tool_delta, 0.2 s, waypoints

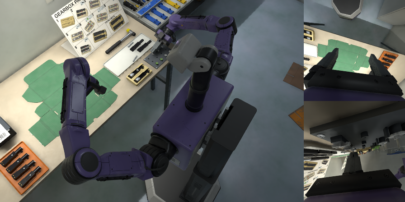R 4 1221 1056, -62 50 -60, 69 0 -72, 1. L -261 950 560, 0 100 0, -57 0 -82, 94. Base. Camera 1260, 0 86 50, 100 0 0

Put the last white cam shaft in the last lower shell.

R497500498500500500502 L500500500 B500500500
